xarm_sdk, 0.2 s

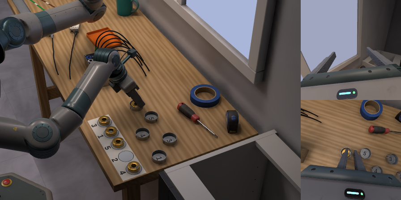R 529 378 859, 22 40 -89, 88 -48 0, 22. L 497 532 1260, 98 19 -7, 20 -97 11, 128. Camera 1247 -840 2016, -37 68 -63, 88 48 0
right.set_servo_cartesian([529.2, 377.6, 859.4, 180.0, -27.3, 61.3])
right.set_gripper_position(149)
left.set_servo_cartesian([497.2, 531.8, 1260.3, 123.9, -82.6, 67.4])
left.set_gripper_position(850)

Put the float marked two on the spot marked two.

right.set_servo_cartesian([529.5, 377.8, 859.3, 180.1, -27.4, 61.3])
right.set_gripper_position(124)
left.set_servo_cartesian([497.3, 531.7, 1260.3, 123.7, -82.7, 67.6])
